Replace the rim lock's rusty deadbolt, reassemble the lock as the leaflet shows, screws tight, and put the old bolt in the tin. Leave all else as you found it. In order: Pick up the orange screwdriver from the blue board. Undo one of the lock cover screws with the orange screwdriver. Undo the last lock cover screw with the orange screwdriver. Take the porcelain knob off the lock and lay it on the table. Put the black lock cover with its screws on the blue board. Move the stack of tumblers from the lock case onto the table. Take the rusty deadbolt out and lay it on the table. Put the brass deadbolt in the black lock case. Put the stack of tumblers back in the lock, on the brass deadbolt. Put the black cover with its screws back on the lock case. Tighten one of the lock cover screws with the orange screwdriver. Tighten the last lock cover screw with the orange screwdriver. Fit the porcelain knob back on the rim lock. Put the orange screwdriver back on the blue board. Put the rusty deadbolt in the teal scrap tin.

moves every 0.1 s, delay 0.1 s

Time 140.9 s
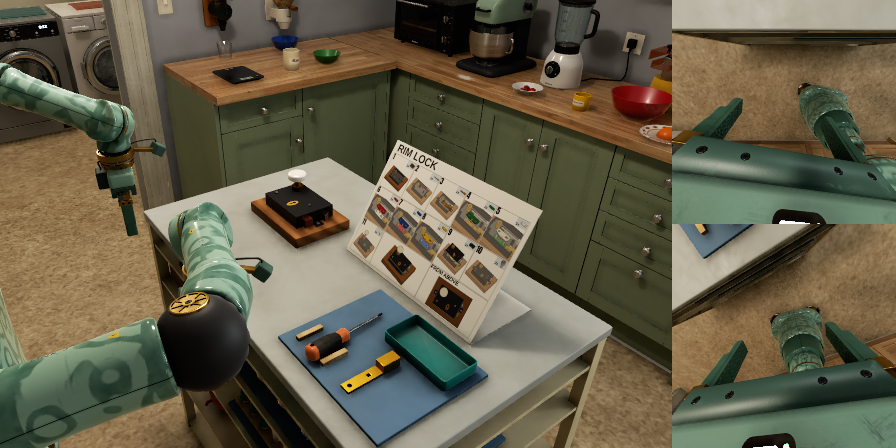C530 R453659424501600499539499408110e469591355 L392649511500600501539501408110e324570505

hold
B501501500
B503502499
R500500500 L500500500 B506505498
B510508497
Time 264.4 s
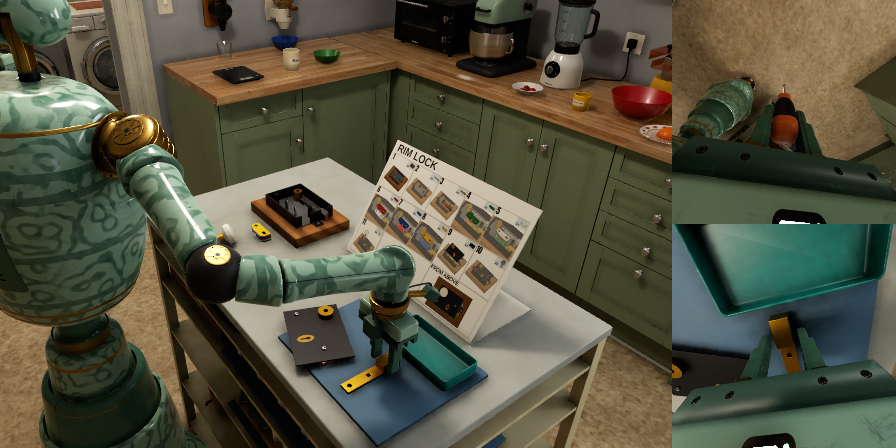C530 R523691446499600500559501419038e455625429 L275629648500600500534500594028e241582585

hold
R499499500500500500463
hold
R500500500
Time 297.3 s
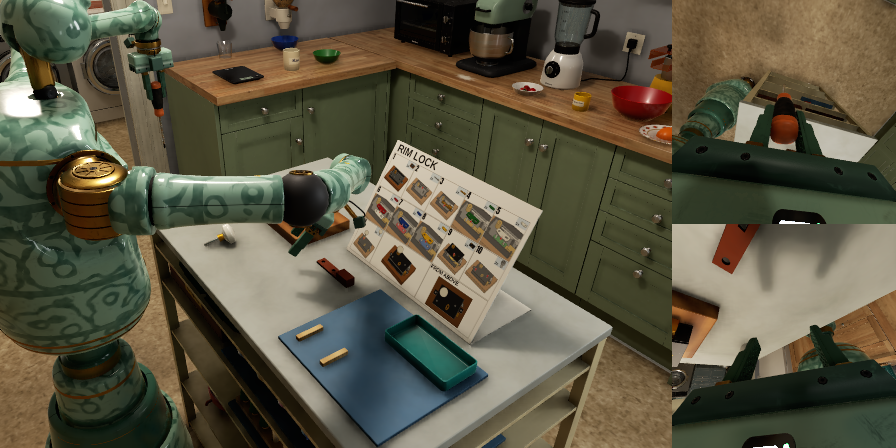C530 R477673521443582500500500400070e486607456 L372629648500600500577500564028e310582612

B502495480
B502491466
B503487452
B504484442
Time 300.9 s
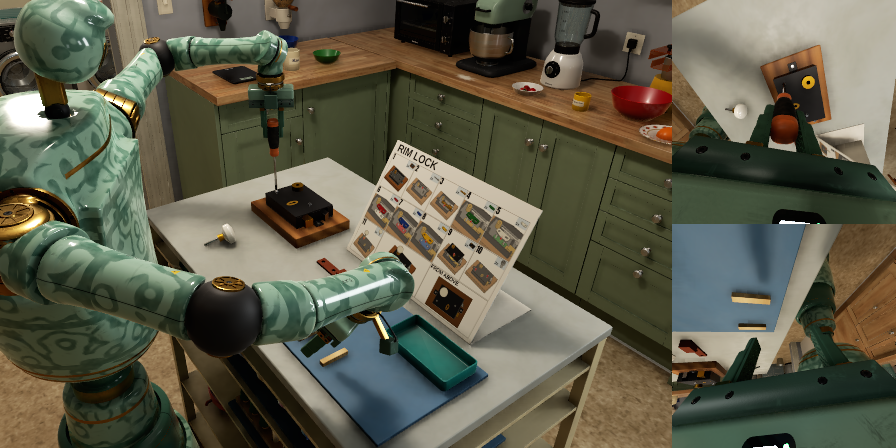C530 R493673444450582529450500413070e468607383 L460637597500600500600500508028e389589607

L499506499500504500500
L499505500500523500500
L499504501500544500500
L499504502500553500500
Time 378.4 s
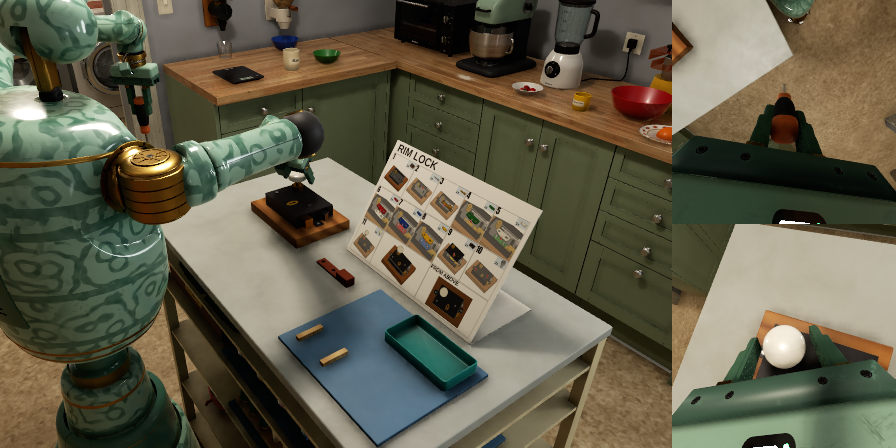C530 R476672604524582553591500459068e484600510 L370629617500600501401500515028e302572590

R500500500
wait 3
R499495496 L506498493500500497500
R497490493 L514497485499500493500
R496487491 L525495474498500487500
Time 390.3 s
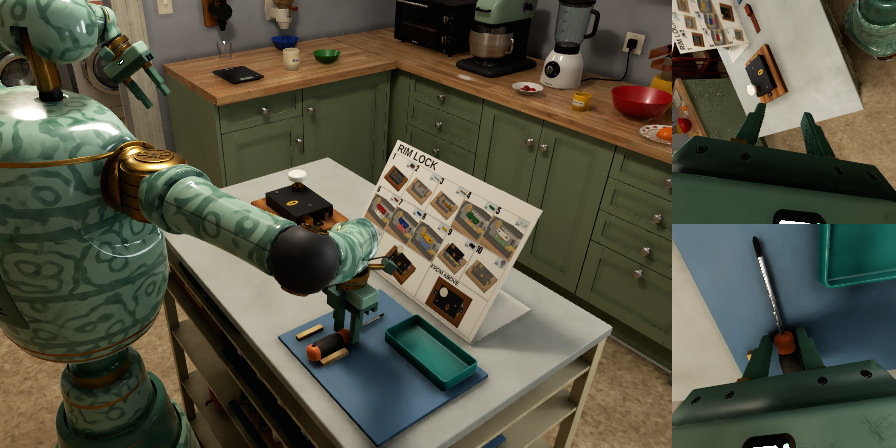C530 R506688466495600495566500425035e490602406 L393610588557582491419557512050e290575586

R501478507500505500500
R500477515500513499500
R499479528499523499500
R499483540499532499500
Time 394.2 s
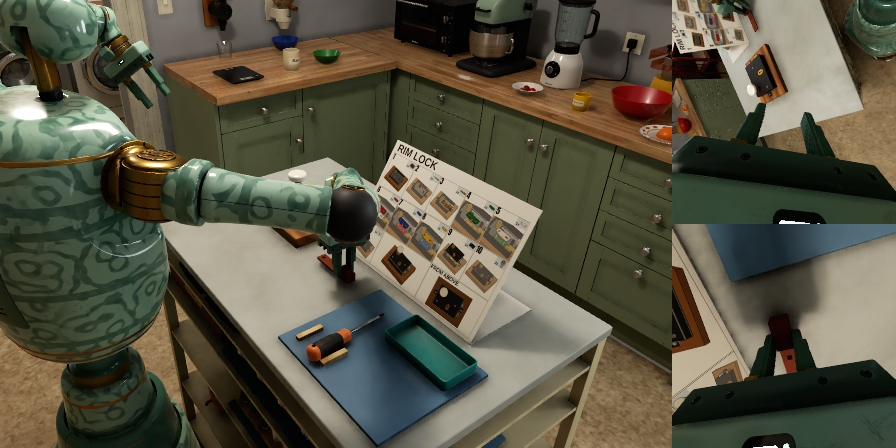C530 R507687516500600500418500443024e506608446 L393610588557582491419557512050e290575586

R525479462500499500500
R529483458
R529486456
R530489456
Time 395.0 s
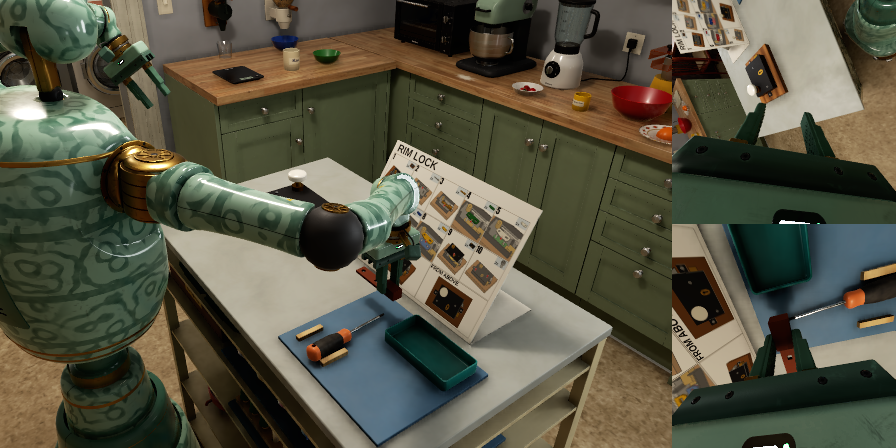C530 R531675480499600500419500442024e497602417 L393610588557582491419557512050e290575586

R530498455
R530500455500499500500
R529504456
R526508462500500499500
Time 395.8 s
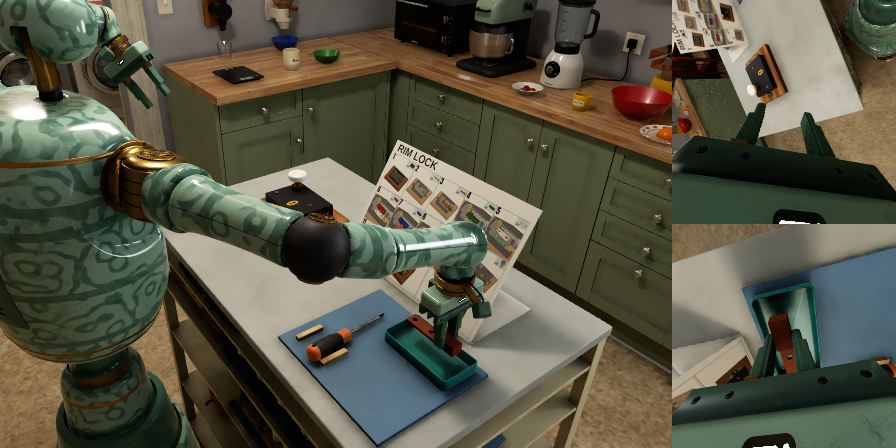C530 R553681448500600500419500441024e495602413 L393610588557582491419557512050e290575586

R500501499
hold
hold
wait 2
R499498501
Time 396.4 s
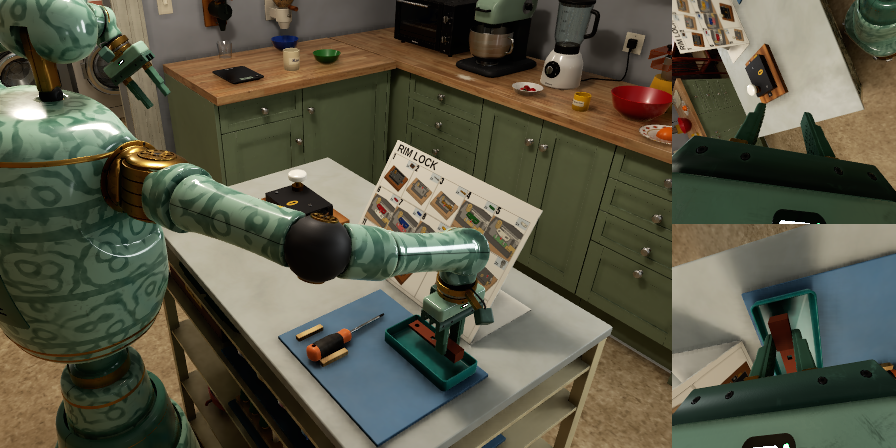C530 R553682448500600500419500441024e495602413 L393610588557582491419557512050e290575586

R499499502
hold
hold
hold
R497499499
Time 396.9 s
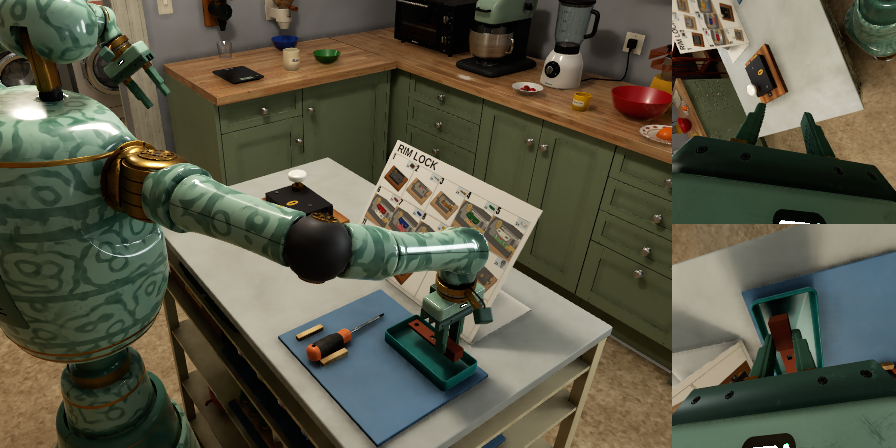C530 R553682448500600500419500441024e495602413 L393610588557582491419557512050e290575586

R496500498500501500500
R495501497499502499500
R495502497
R497507498
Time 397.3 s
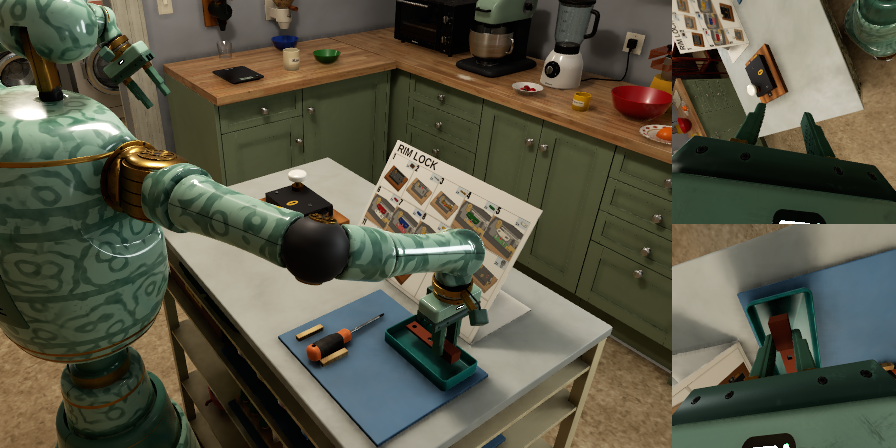C530 R551683447501600499418500443024e494601411 L393610588557582491419557512050e290575586

R499512499
R500512500
R500509500
hold
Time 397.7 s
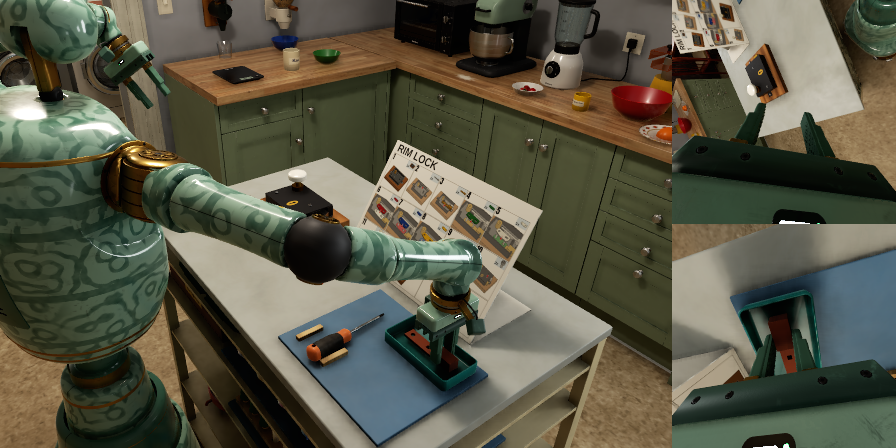C530 R551688447501600499418500443024e495602413 L393610588557582491419557512050e290575586

R499500500
hold
hold
R500500500
R500502500
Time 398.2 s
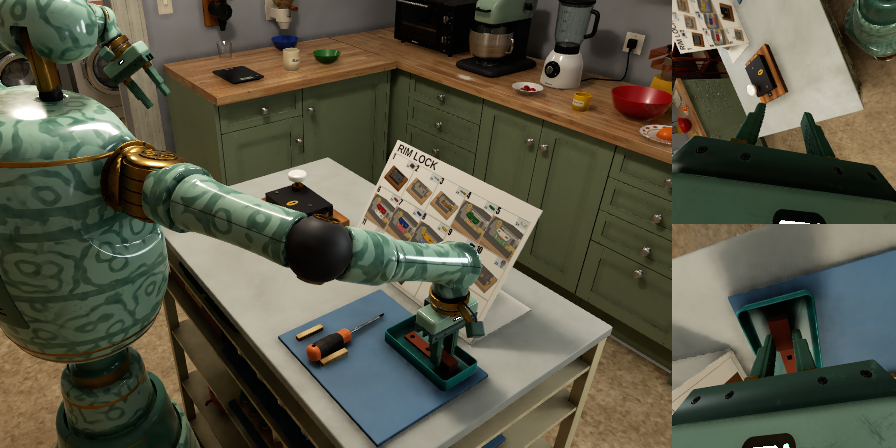C530 R551689447501600499418500443024e495602413 L393610588557582491419557512050e290575586

R500504499
R499504499
R500498500
R500498500
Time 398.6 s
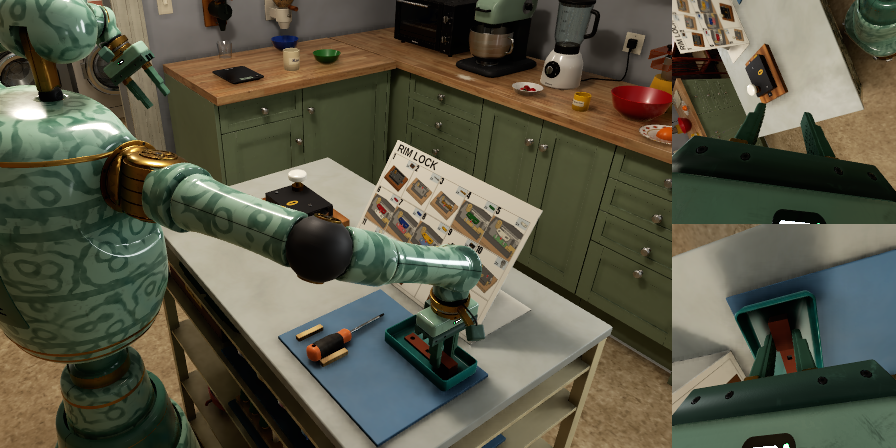C530 R551690447501600499418500443024e495603414 L392610588557582491419557512050e290575586

hold
hold
hold
hold
R499499500500500500511
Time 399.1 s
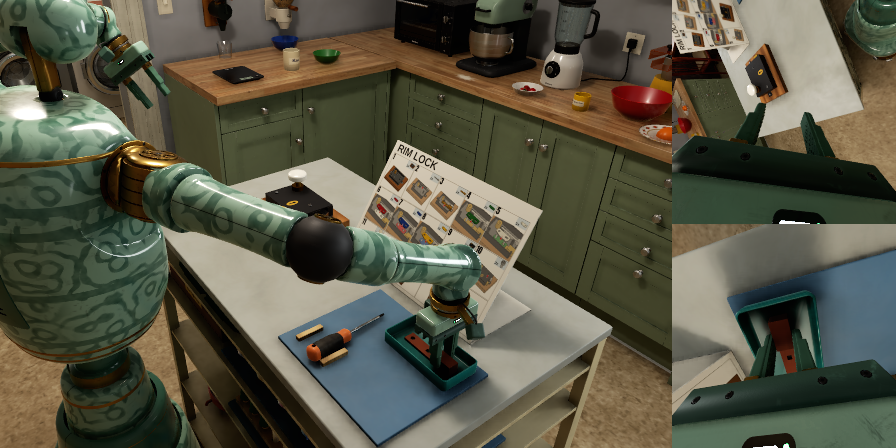C530 R551690447501600499418500443024e496603414 L393610588557582491419557512050e290575586

hold
hold
R500500499
hold
hold
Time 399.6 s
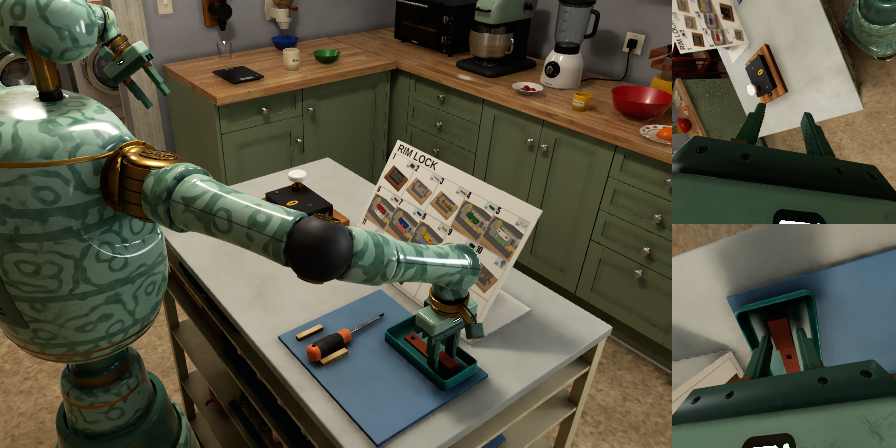C530 R551690447501600499418500443035e495603414 L393610588557582491419557512050e290575586

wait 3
R500499499
hold
hold
R500500500
hold
R500499500
R500495500
R499489500
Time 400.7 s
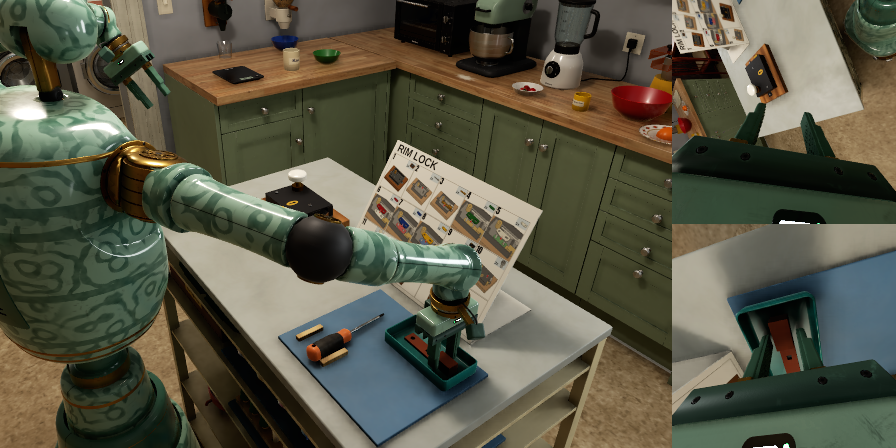C530 R551689447501600499418500443035e495602413 L393610588557582491419557512050e290575586

R499484500
R499481500
R496478500
R491475501500500500535
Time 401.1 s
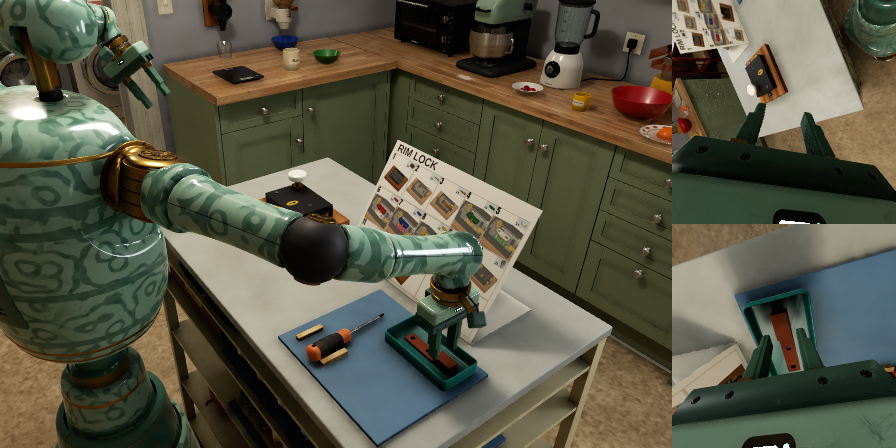C530 R550681447501600499418500443035e493601410 L393610588557582491419557512050e290575586

R483471503
R478469504
R481476504
R488485503
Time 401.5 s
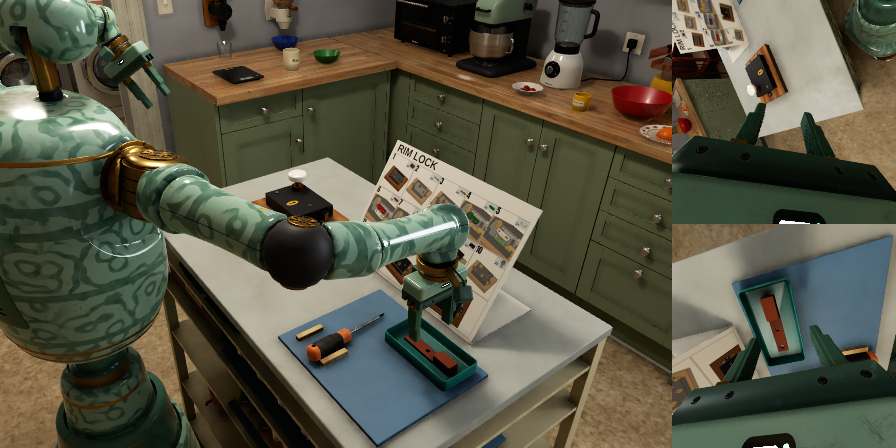C530 R542669449502600499418501443070e488598404 L392610588557582491419557512050e290575586

R495493501
hold
hold
hold
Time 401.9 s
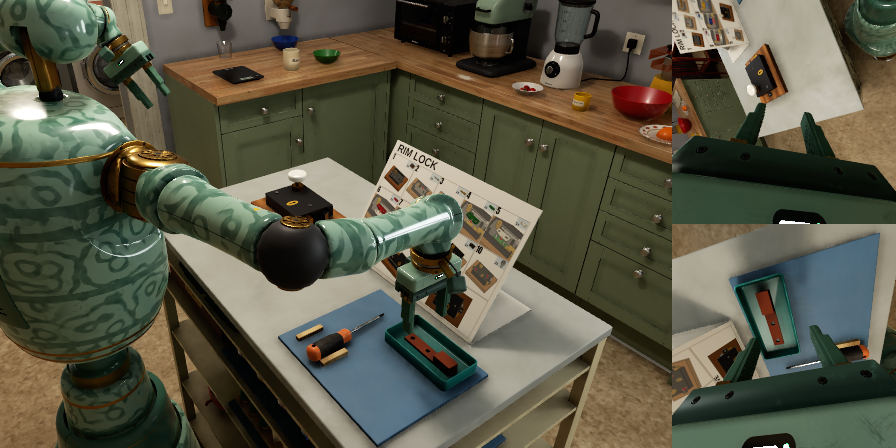C530 R541667449501600499418501443070e487597403 L393610588557582491419557512050e290575586

hold
hold
hold
hold
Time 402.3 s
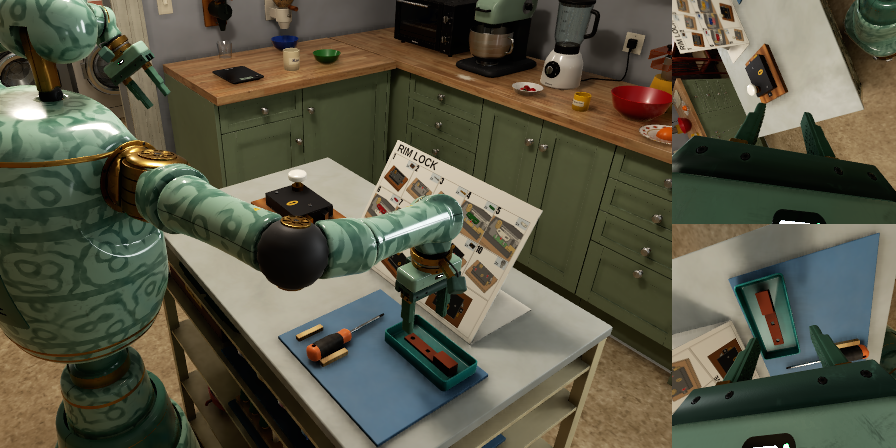C530 R541667449501600499418501443070e487597403 L393610588557582491419557512050e290575586

hold
hold
hold
hold
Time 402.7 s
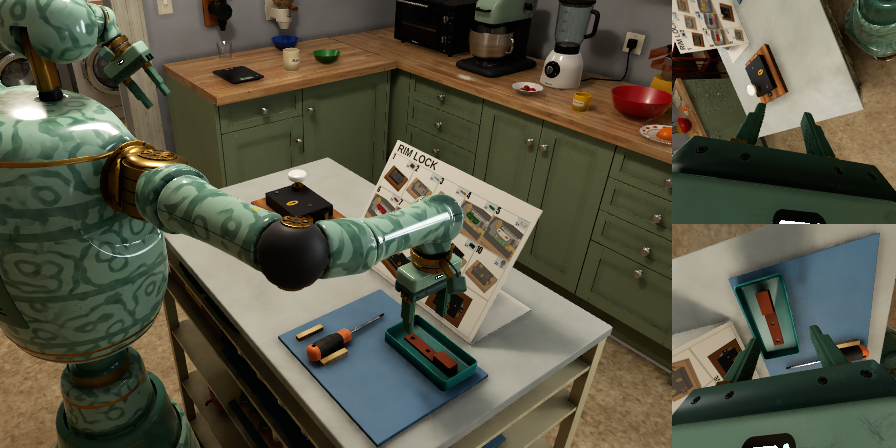C530 R541667449501600499418501443070e487597403 L393610588557582491419557512050e290575586

done
